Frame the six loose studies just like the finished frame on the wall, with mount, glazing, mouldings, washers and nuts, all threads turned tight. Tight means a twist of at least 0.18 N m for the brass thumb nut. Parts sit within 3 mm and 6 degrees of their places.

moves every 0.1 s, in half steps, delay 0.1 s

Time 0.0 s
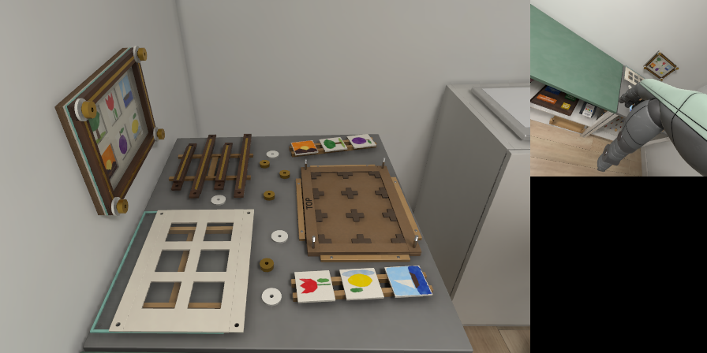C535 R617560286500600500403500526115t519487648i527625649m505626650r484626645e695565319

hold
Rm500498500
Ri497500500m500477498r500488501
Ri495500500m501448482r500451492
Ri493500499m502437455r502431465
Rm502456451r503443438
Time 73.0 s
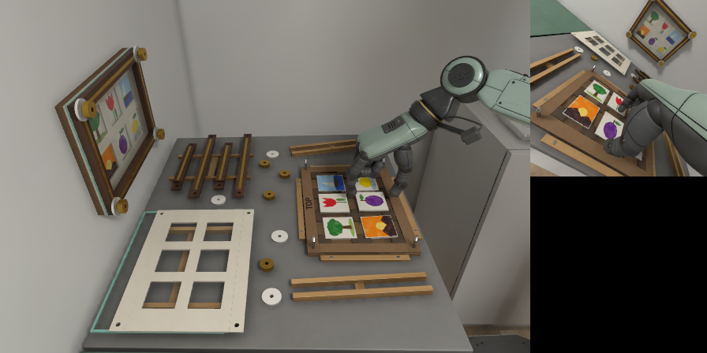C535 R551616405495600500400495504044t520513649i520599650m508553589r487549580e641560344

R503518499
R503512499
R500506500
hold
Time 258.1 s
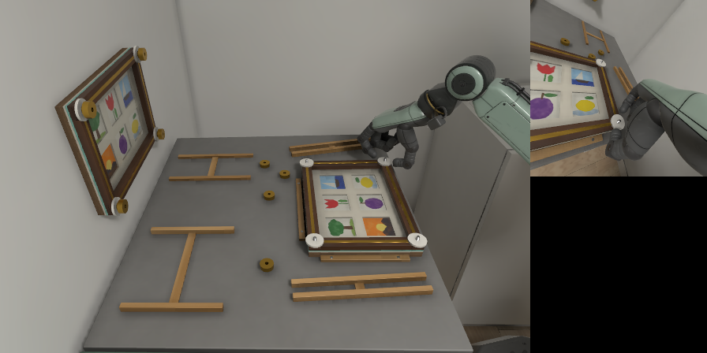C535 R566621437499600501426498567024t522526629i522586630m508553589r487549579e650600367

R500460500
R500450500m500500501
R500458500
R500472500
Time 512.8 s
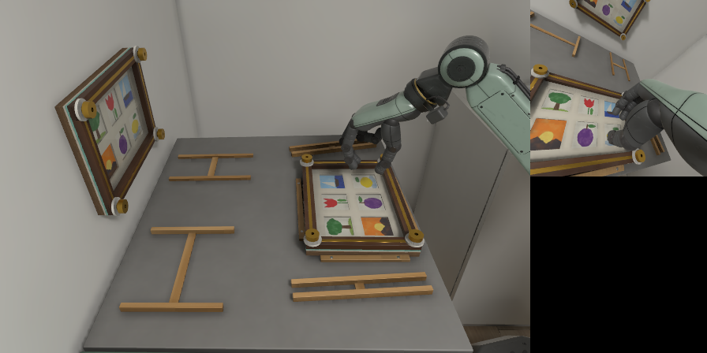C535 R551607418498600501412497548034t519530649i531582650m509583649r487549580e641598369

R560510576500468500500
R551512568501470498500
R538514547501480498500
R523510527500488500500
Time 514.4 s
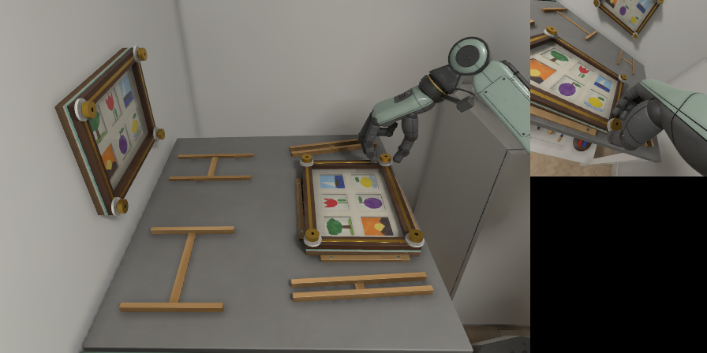C535 R565615436498600501403498523034t519530649i531582650m509583649r487549580e646598375

hold
Rt500504500i500498500m500497500
Rt500507500i500494500m500494500
Rt500510500i500491500m500491500
Rt500510500i500490500m500490500
Rt500503499i500501500m500501500
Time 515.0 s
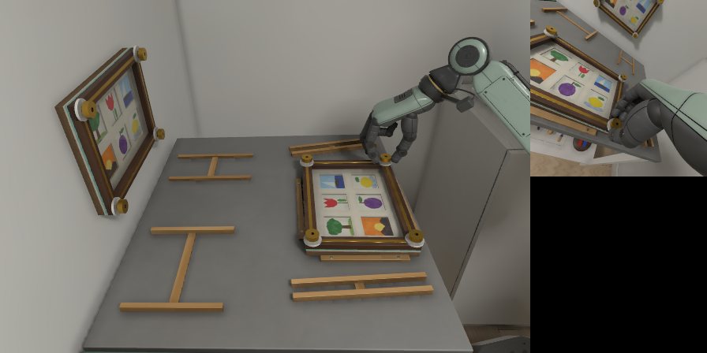C535 R565615436498600501403498523023t519535649i531577650m509577650r487549580e646598375

Rt502515495i499499498m499497497r500500497
Rt503527489i498493496m499490494r500500496
Rt504532486i498487495m499486493
Rr500500497
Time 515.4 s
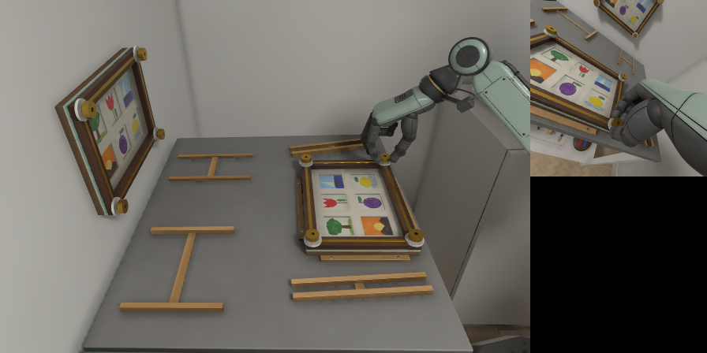C535 R565616436498600501403498523016t520540648i530573648m508576649r487549577e646598375

Rt504532487i498486495m499483493r500500497
Rr500500497
Rr500501497
Rr500501497
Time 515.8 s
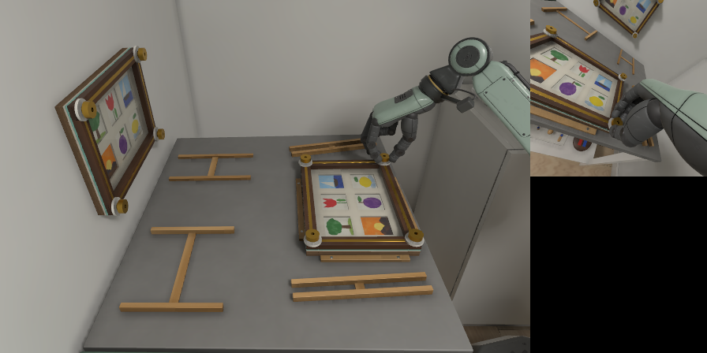C535 R565616436498600501403498523014t520541648i530573648m507575649r487549573e646598375

R498498499500504500500
R498498499500510500500r500501497
R498498499500522500500
R498498499500534500500
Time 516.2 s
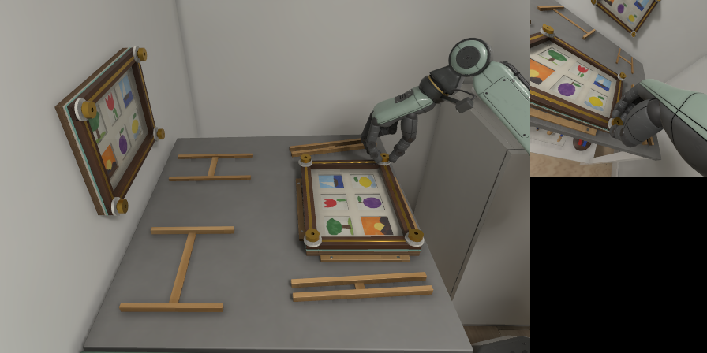C535 R565616436498600501404498527014t519541648i530572648m507574649r487550570e647599374

R498498499502540501500r500501499
R500498500502542501500
R500498500500544500500
R499498502500544500500
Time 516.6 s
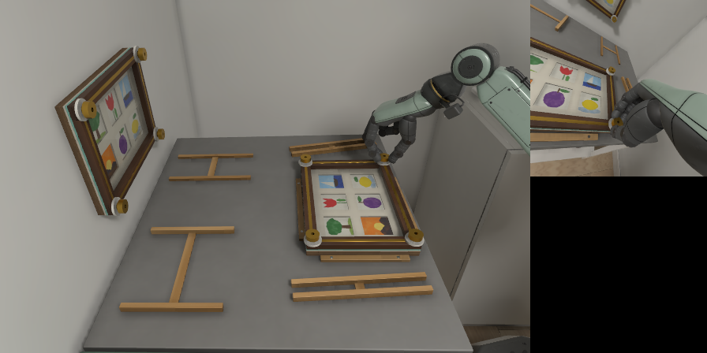C535 R565616436498600501413497549013t517541647i530572648m507575649r486551568e649599370

R499498502500544500500
R502498501500544500500
R502498501500544500500
R502498501500546500500
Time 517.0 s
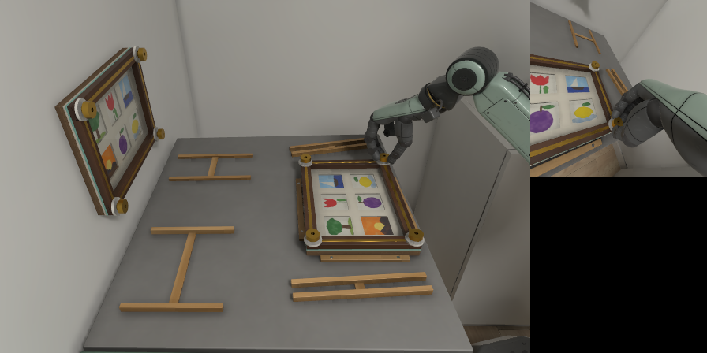C535 R565616435498600502434497575013t515541647i530571648m507575649r486551568e649600367

R503498502501546498500t511531487
R503498502500544500500
R501498503500544500500
R501498503498544499500
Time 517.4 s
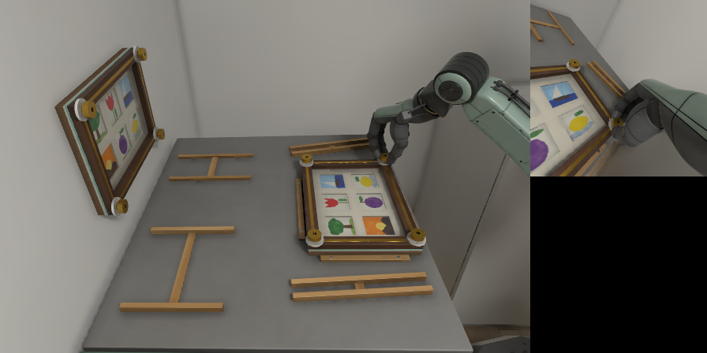C535 R565616436498600503467497594013t515541647i530571648m507575649r486551568e645599367

R502498501498536499500
R502498501500526500500t511532486
R503498499500516500500
hold
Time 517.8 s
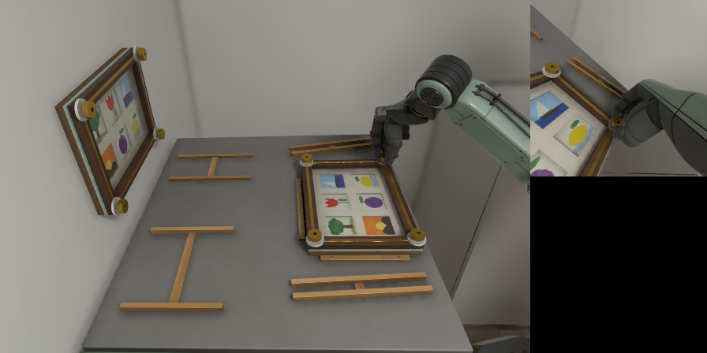C535 R565616436499600503493497600013t515541647i530571648m507575649r486551568e640598369

Rt512531487i498487495m500483492
hold
hold
R502498501t506517495i498493498m499491497
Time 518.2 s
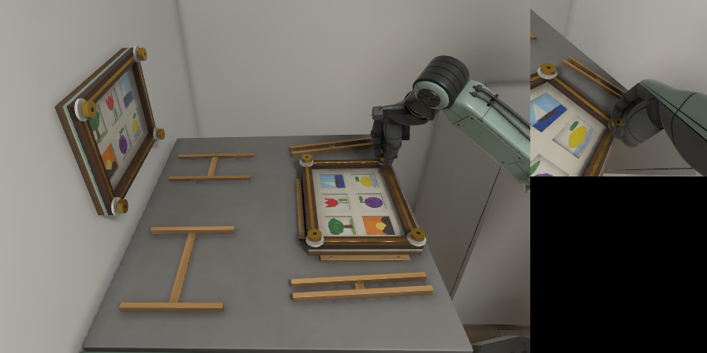C535 R565616436499600503496497600013t517541647i531571648m508575649r486551568e640598369

Rt499500500i499500500m499500500
Rt499500500i499501500
Rt500500499m500501500
Ri500501500
Rt501500500i500501500m500501500
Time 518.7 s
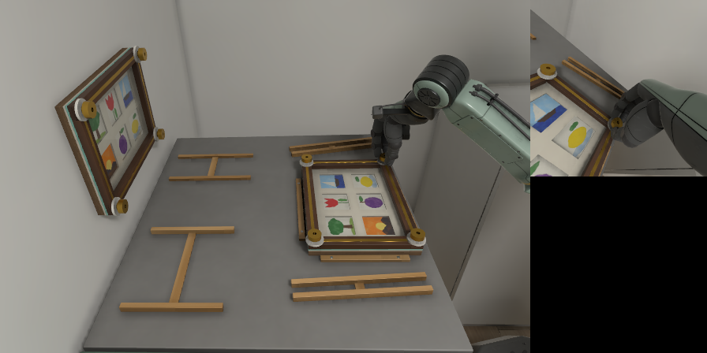C535 R565615436499600503496497600018t516538648i531573649m508577649r486551568e639598369

Rt501496500i500505500m500505500r500500501
Rt502491501i500510501m500507500r500498505
Rt503492501i499511501m500505500r500499506
Ri500506501r500499507
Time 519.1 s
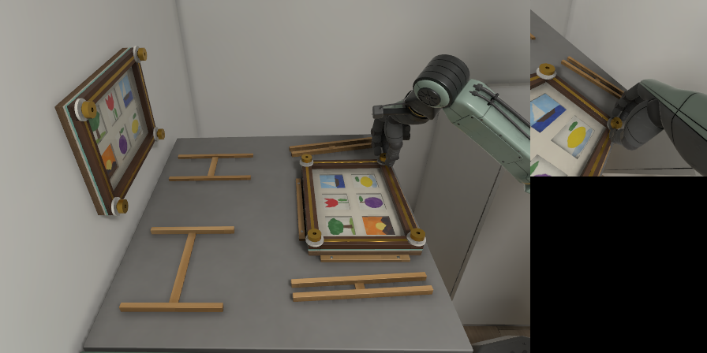C535 R565615436499600503496497600031t517532648i531581649m508582649r487550571e639598369

Rt501499500i500500501m500499500r500499506
Ri500497500r500499505
Rr500499503
hold
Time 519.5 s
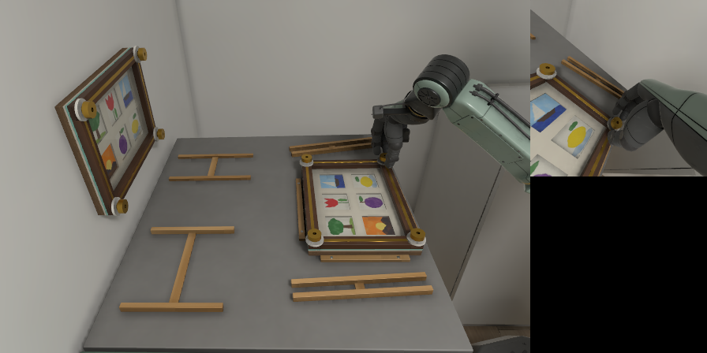C535 R565615436499600503496497600034t519530648i531583650m508582649r487549578e639598369

hold
R500492500
R500486500500496500500
R499486502500484500500
R501488503500470500500
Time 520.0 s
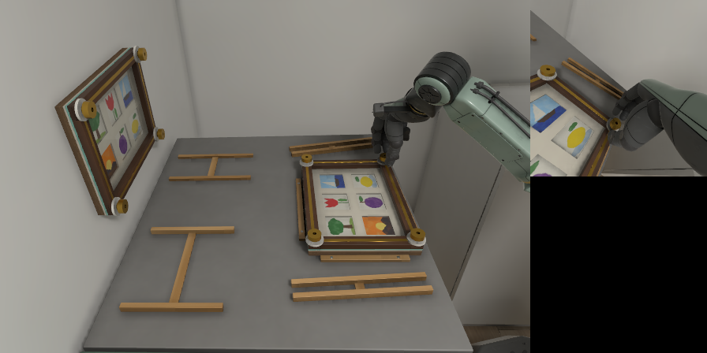C535 R565614436499600503494497600033t519530648i531582650m508582649r487548579e639598369

R502492501500454500500
R502496501500444500500
R502500501500440500500
R499500502500440500500
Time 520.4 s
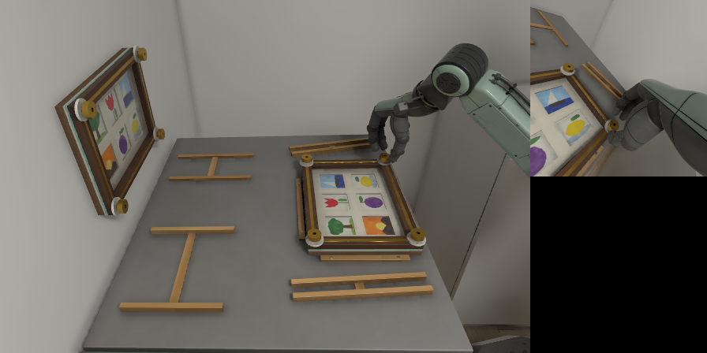C535 R565612436499600502463497593033t519530648i531582650m508582649r487548579e644599368

R499502502500442500500
R499502502499444502500
R502506501499456502500
R502512501500470500500
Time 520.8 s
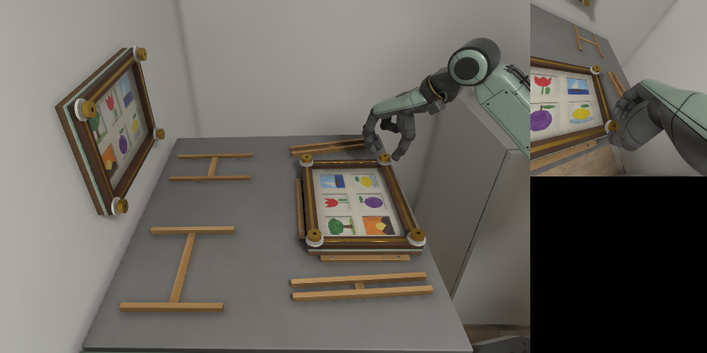C535 R565612436498600502426498567033t519530648i531582650m508582649r487548579e647599370

R500516500500484500500
R498512499
R500506500
R500502500500500500500
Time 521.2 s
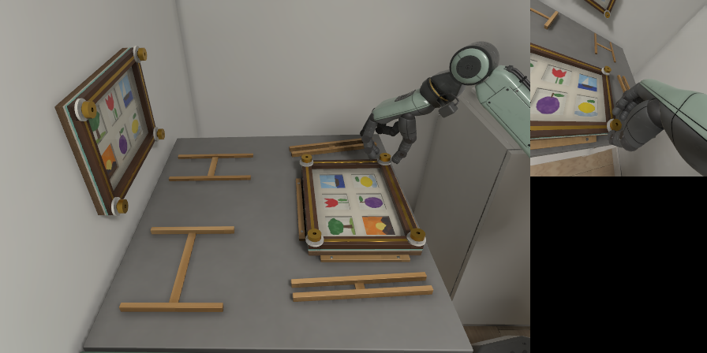C535 R565615437498600501417498555033t519530648i531582650m508582649r487548579e648599370

hold
hold
Rt500502500i500497500m500497500
Rt500506500i500494500m500494500
Rt500509500i500491500m500491500
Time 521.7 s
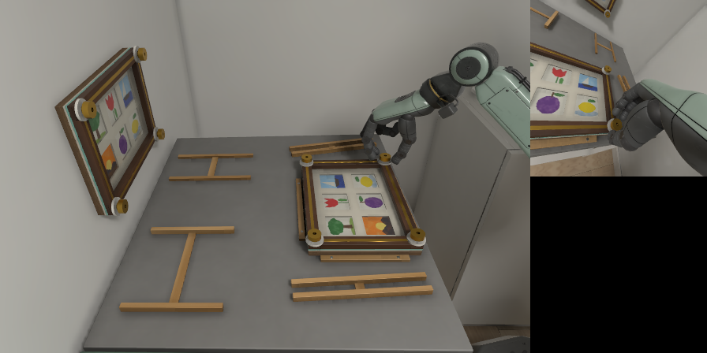C535 R565615437498600501417498555030t519531648i531580650m508580649r487548579e648599370

Rt500510500i500490500m500490500
Rt501502499i500500499m500500499
Rt502513495i499498498m500498497r500500498
R499500502t503526490i498492496m499491494r500500496
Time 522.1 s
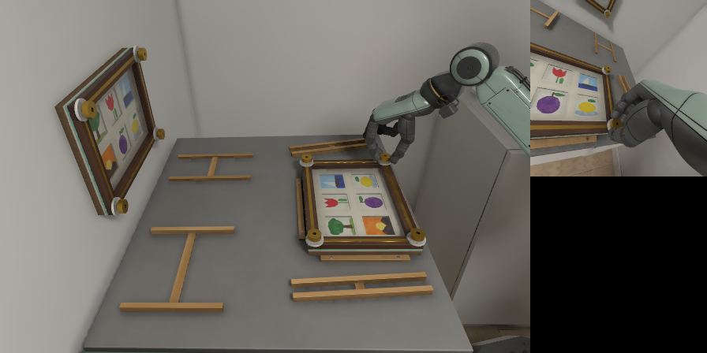C535 R565615436498600501417498555018t519536649i531572650m508574650r487548579e648599370

Rt504532487i498487495m499486494
Rr500500496
Rt504531487i498485495m500486494r500500497
Rm500486494r500500497
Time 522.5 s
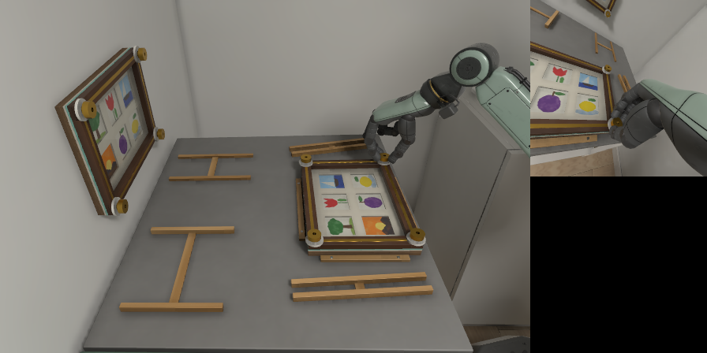C535 R565616436498600501417498555014t520540647i531572648m507573648r487548575e648599370

Rr500501497
Rr500501497
R499498502500504500500
R499498502500510500500t503532487r500501497
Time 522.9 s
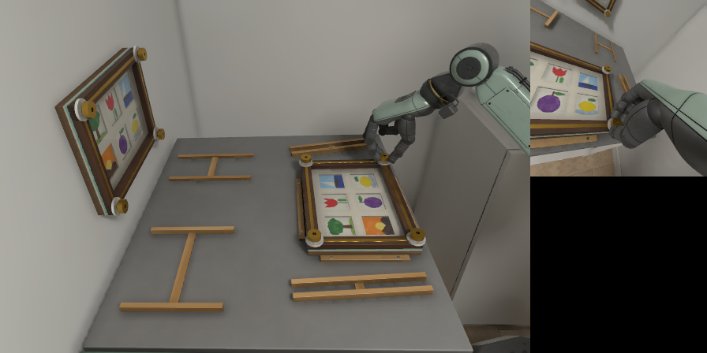C535 R565615436498600501417498555013t520539647i531571649m508572648r487549571e648599370

R499498502502520501500
R499498502502532501500
R499498502500540500500r500502499
R501498503500544500500
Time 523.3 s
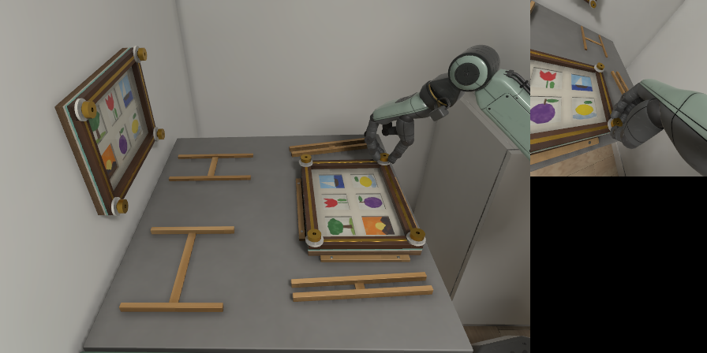C535 R565615436498600502428497570013t517539647i531570648m508573648r487550568e649600368

R499498504500546500500
R501498506500546500500t510532487i497488495m499484493
R502498504501540498500
R502498504501528498500t514532488
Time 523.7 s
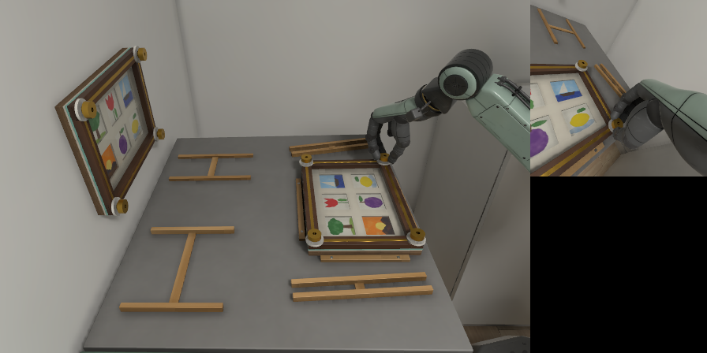C535 R565615436498600502454498589013t512539647i531569648m508574649r487552567e647599368

R501498506500520500500t515532487
R502500501500498500500
Rt517533487
hold
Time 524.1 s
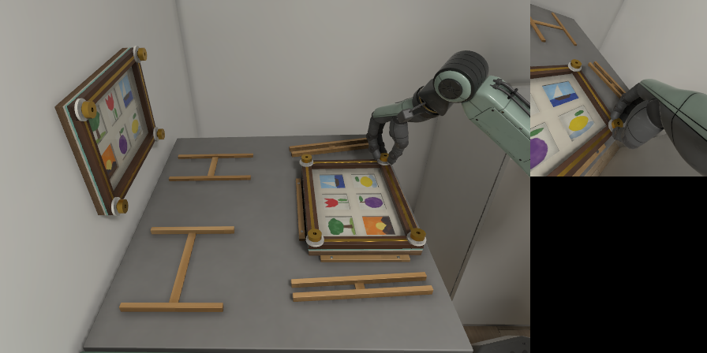C535 R565615436499600502459497591013t513539647i531569648m508574649r487552567e646599368

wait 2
Rt514528489i497490496m499485493
Rt506512497i499496499m499494498
Rt500499500i500501500m500500501
Rm500501500
hold
Rt501500500i500501500m500501500
